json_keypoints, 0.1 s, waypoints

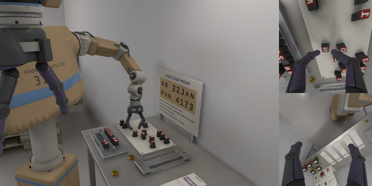R 339 -371 481, 0 0 -100, 0 100 0, 126, tips 0 -74 146, 0 74 147. L 247 455 59, -1 0 -100, 82 57 -1, 30, tips 0 24 146, 0 -23 147. Base. Camera 580 -618 630, -26 92 -30, 96 28 0
{"right": {"points": [338.9, -370.9, 600.8, 338.6, -444.0, 480.9, 338.7, -297.9, 480.8], "thumb": [0.0, -74.4, 146.1], "index": [0.0, 73.7, 146.7]}, "left": {"points": [248.2, 455.2, 179.4, 267.9, 469.2, 59.3, 227.0, 440.7, 59.6], "thumb": [0.0, 23.8, 145.7], "index": [0.0, -22.7, 146.6]}, "base": [0.0, 0.0, 0.000]}

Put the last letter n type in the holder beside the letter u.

{"right": {"points": [338.0, -371.3, 600.9, 337.9, -444.3, 480.9, 338.0, -298.2, 480.9], "index": [0.0, 73.6, 146.8]}, "left": {"points": [247.4, 454.2, 178.8, 267.1, 468.4, 58.8, 226.9, 440.3, 58.9], "thumb": [0.0, 23.4, 145.6], "index": [0.0, -22.3, 146.5]}, "base": [0.4, -0.2, -0.001]}
